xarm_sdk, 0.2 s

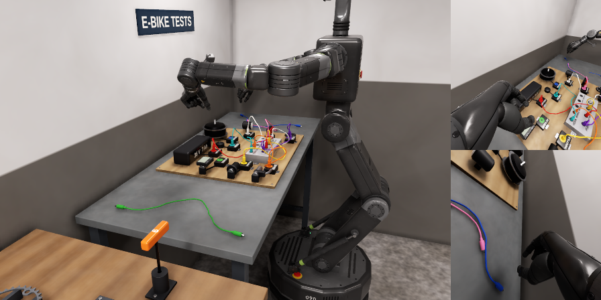R 569 -461 944, 36 -23 -90, 54 84 0, 10, tips 15 29 124, 16 64 126, 6 44 74, -10 40 66, -21 39 59. L 436 396 1114, -29 -50 -82, -86 51 0, 11, tips 15 -29 125, 15 -66 126, 6 -43 74, -10 -40 66, -22 -39 59. Base. Camera -112 1570 1421, 35 -87 -35, -93 -36 -2
right.set_servo_cartesian([569.0, -460.8, 943.9, 180.0, 25.7, 147.3])
right.set_gripper_position(90)
right.move_thumb(15.1, 28.7, 124.2)
right.move_index(15.6, 63.8, 125.5)
right.move_middle(6.1, 43.8, 74.5)
right.move_ring(-9.7, 40.0, 66.3)
right.move_little(-21.0, 38.7, 59.2)
left.set_servo_cartesian([435.5, 396.3, 1114.1, 179.8, -35.2, -120.3])
left.set_gripper_position(96)
left.move_thumb(15.2, -28.7, 124.6)
left.move_index(15.3, -65.8, 125.6)
left.move_middle(6.5, -43.3, 73.9)
left.move_ring(-9.7, -40.0, 66.1)
left.move_little(-21.5, -38.8, 59.5)
base.move(0.0, 0.0, 0.0)

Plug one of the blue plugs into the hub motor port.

right.set_servo_cartesian([589.2, -507.7, 904.1, 179.7, 34.6, 143.2])
right.move_index(15.5, 64.2, 125.6)
right.move_middle(6.1, 43.7, 74.5)
right.move_ring(-9.8, 39.9, 66.4)
right.move_little(-20.6, 38.8, 59.2)
left.set_servo_cartesian([435.7, 396.4, 1113.9, 179.8, -35.2, -120.3])
left.set_gripper_position(97)
left.move_thumb(15.1, -27.9, 124.6)
left.move_index(15.3, -65.4, 125.5)
left.move_middle(6.4, -43.2, 74.0)
left.move_ring(-9.7, -40.0, 66.2)
left.move_little(-21.3, -38.8, 59.5)
base.move(-0.1, 0.1, 0.0)
